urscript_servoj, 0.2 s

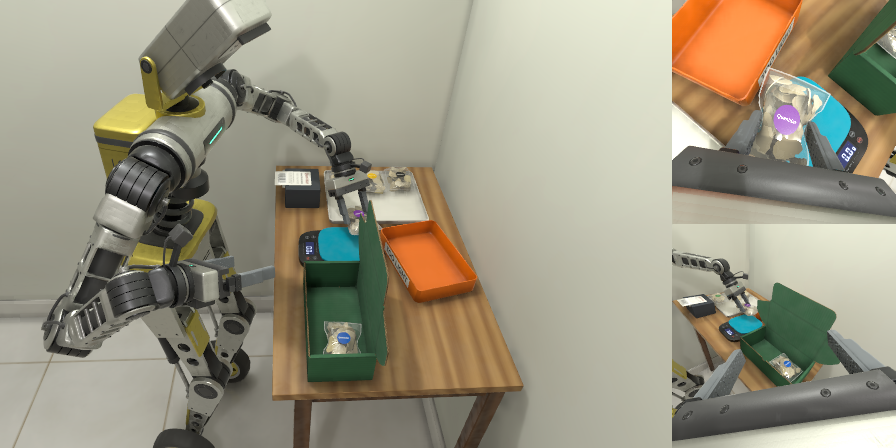R joints -23 32 64 137 -62 87 -62, 276 -295 342, 59 75 -29, 79 -46 41, 110. L joints 16 59 -33 119 -120 59 -6, 421 208 102, 40 -40 -82, -72 -69 -1, 58. Torso joints 468. Base. Camera 506 -899 971, -10 77 -63, 98 18 7
servoj([-0.3963, 0.5545, 1.1114, 2.3918, -1.0860, 1.5133, -1.0735]) # right
rq_move(0) # right
servoj([0.2797, 1.0223, -0.5716, 2.0769, -2.0963, 1.0272, -0.0963]) # left
rq_move(120) # left
set_torso([0.468])
set_base([0.000, 0.000, 0.0000])

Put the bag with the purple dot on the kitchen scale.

servoj([0.2394, 0.9223, -0.6241, 2.1449, -2.3126, 1.0610, 0.0899]) # left
rq_move(121) # left
set_base([0.000, 0.000, 0.0001])
